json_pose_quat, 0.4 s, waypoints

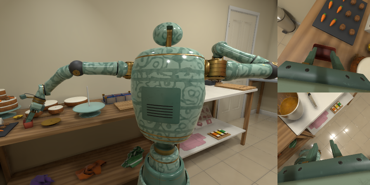R 409 -293 1110, 40 2 -91, 25 -96 9, 40. L -245 807 891, -47 26 -85, 50 87 -1, 46. Base. Camera -697 -114 1222, 91 35 -22, 35 -93 -3
{"right": {"position": [0.409, -0.293, 1.110], "rotation": [0.020, 0.970, 0.132, 0.205], "gripper": 0.040}, "left": {"position": [-0.245, 0.807, 0.891], "rotation": [0.269, -0.248, -0.928, -0.069], "gripper": 0.046}, "base": [0.000, 0.000, 0.000]}

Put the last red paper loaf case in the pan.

{"left": {"position": [-0.245, 0.808, 0.891], "rotation": [0.269, -0.248, -0.928, -0.068], "gripper": 0.047}}
